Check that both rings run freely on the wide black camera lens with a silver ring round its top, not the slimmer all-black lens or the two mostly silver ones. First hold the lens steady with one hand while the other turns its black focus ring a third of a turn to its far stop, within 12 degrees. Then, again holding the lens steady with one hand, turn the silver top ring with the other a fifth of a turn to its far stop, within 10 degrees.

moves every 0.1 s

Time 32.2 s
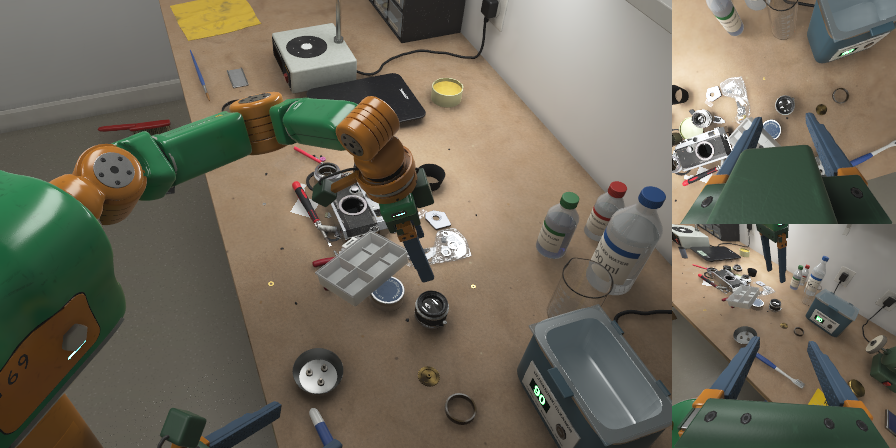C548 R491653317559548565579482441070e422601249 L530660382534594503509500400063e475626410

done
